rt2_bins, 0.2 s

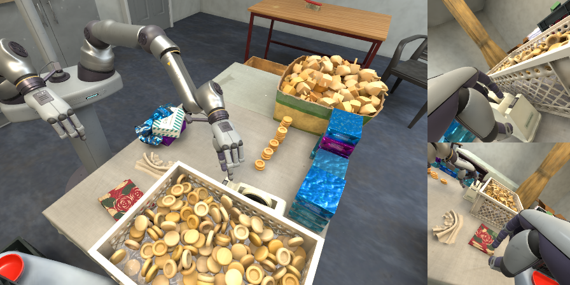R 532 -53 177, 16 10 -98, 97 16 18, 1, tips 17 35 137, 24 67 138, 6 37 98, -11 31 88. L 855 258 106, 47 -14 -87, -84 24 -49, 26, tips 17 -18 137, 26 -85 138, 6 -36 98, -11 -30 88. Camera 1157 -66 657, -54 46 -70, 62 78 4

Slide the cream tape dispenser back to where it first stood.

0 128 128 128 128 128 128 254 128 128 128 128 128 128 128 128 128 128 128 128 126 137 124 128 128 128 191 128 128 128 128 128 128 128 128 128 128 128 128
